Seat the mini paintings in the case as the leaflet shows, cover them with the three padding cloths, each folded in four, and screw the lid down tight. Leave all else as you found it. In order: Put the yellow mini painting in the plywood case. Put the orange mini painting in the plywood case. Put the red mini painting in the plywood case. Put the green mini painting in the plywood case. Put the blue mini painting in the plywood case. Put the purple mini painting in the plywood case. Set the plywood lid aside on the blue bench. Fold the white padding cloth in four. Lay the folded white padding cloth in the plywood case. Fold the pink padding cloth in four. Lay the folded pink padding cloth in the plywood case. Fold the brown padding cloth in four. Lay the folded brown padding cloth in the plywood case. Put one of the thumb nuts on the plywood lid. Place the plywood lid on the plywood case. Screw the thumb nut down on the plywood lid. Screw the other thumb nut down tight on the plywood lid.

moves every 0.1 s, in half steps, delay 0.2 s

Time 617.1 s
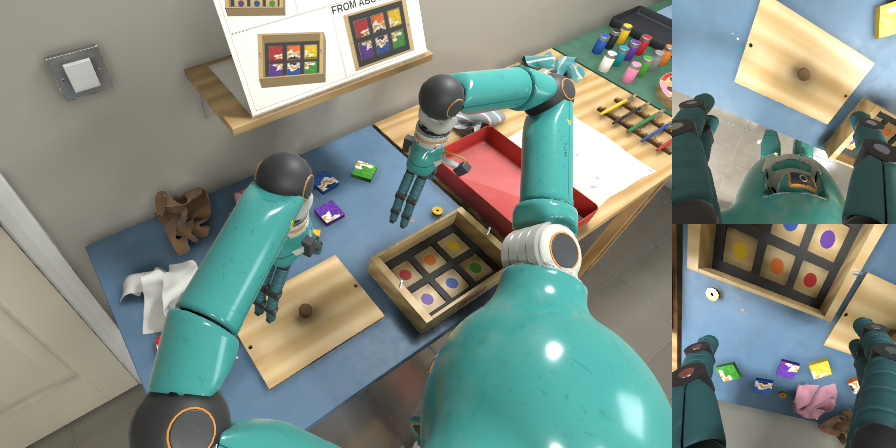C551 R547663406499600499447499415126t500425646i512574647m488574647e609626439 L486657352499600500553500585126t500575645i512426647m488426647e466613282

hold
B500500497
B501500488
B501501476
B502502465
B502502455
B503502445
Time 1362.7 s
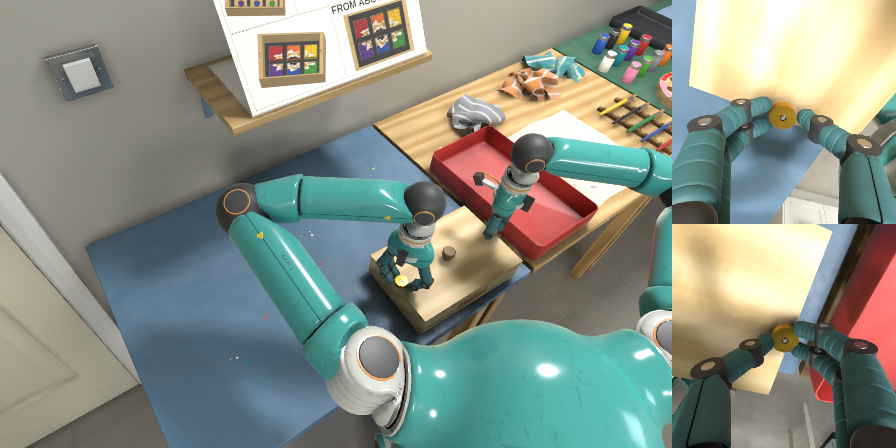C551 R596691407501600503560497580016t500483645i512517646m488514646e667642394 L540691374500600500580500440022t500521645i512481647m488481647e466641375

Lt500492497i500507497m500507497
Lt500483493i500513495m500513494
Lt500479491i500516494m500515493
Lt500484494i500512496m500512495
Lt500483493i500512496m500513495
hold
Li500513495m500514494
Lt500482492
Li500514495
Lt500481492m500515494
L502500501500508500500i500515494
L499500502500516500500t500480491m500516493
L499500502500520500500
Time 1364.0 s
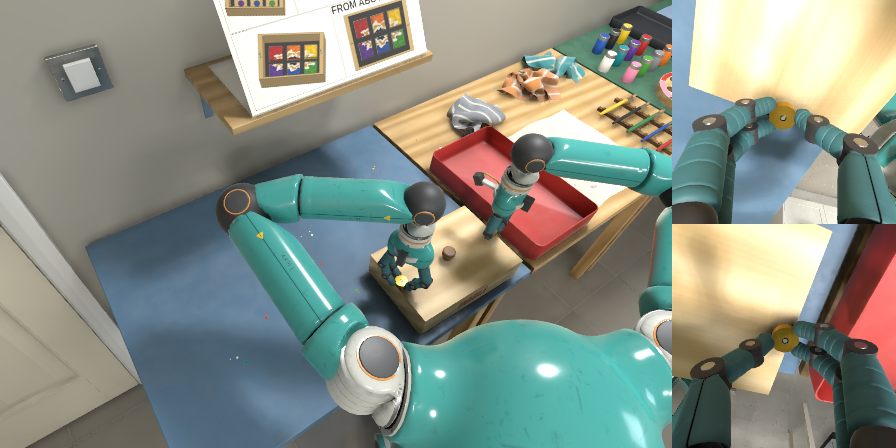C551 R596691407501600503560497580016t500483645i512517646m488514646e667642394 L540691374500600500580500440015t500518645i512485646m488486647e466641375

L499500502500520500500t500479490i500516493m500517492
L501500503500520500500t500477489i500517493m500518492
L501500503500518500500
L501500503501512498500
hold
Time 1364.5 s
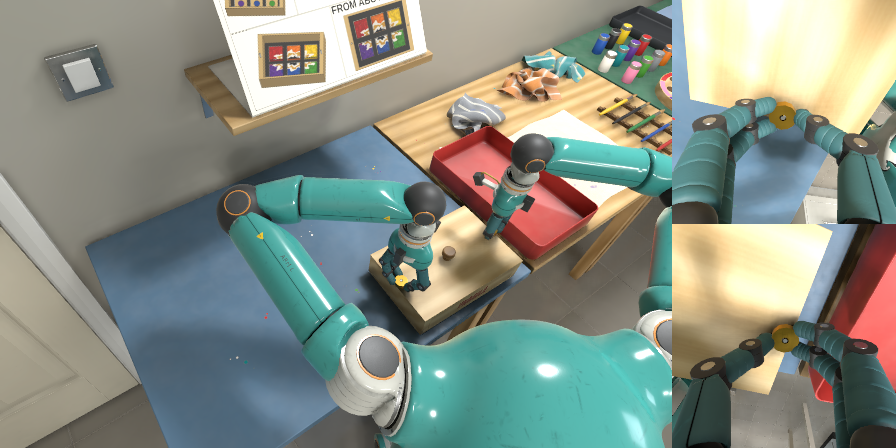C551 R596691407501600503560497580016t500483645i512517646m488514646e667642394 L540691374499600500569500427015t500517645i512485646m488486646e466643376

hold
L501498503500510500500
L501498503500518500500
L502500501500520500500
L502500501500520500500e500496500
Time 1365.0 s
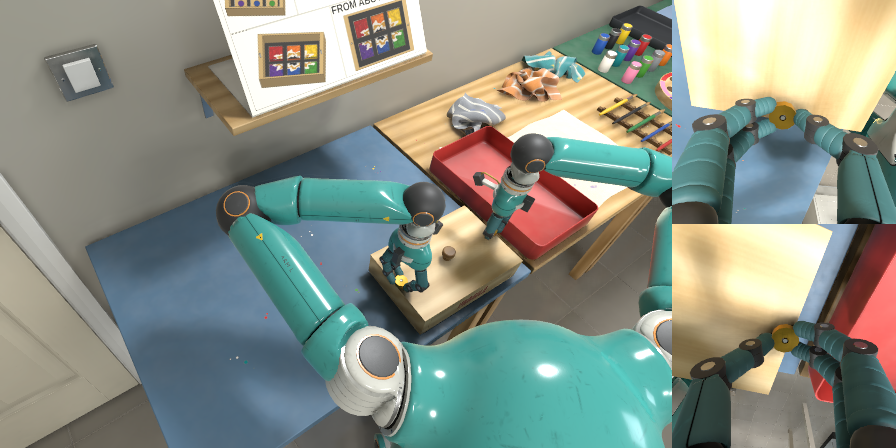C551 R596691407501600503560497580016t500483645i512517646m488514646e667642394 L540691374500600500563500422015t500517645i512485646m488486646e466643376

L501500503500522500500
L501500503500520500500
L502498501500512500500
hold
hold
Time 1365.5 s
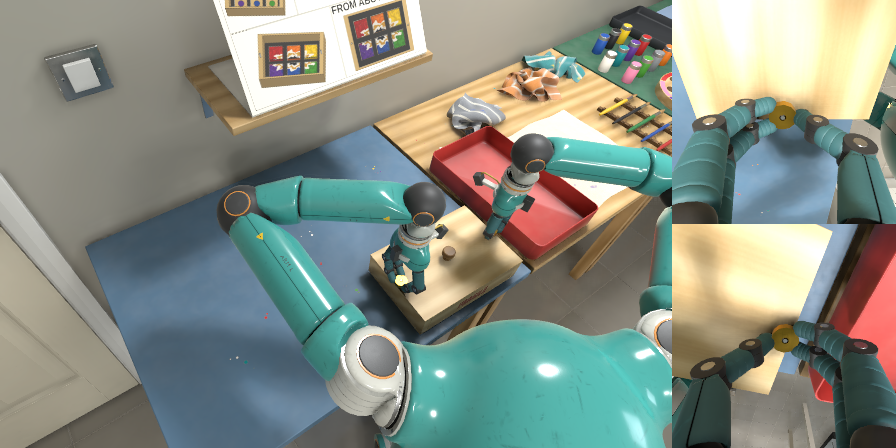C551 R596691407501600503560497580016t500483645i512517646m488514646e667642394 L539691374499600500548500412015t500517645i512485646m488487646e466643376

L501500503501510498500
L501500503499518497500
L502498501498522499500
L501500503500522500500
L503500503500522500500
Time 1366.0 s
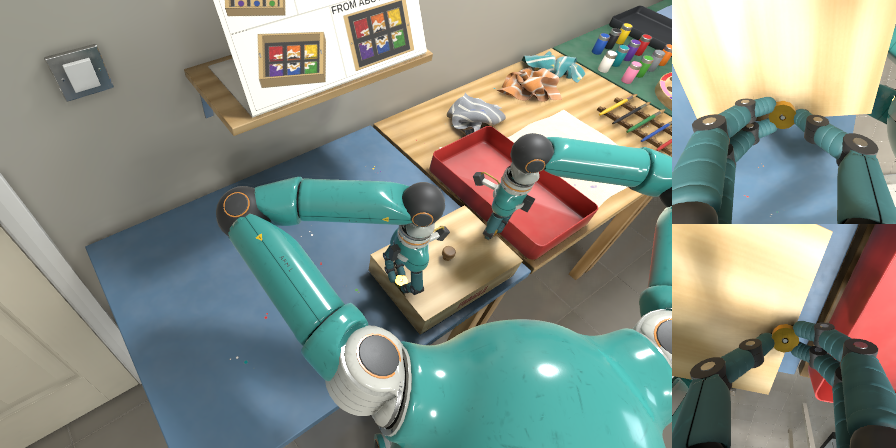C551 R596691407501600503560497580016t500483645i512517646m488514646e667642394 L539691374500600500541500409015t500517645i512484646m488487646e466644376

L501500503500520500500
L501500503500512500500
L504500501500506500500
Li500518492m500516493
hold
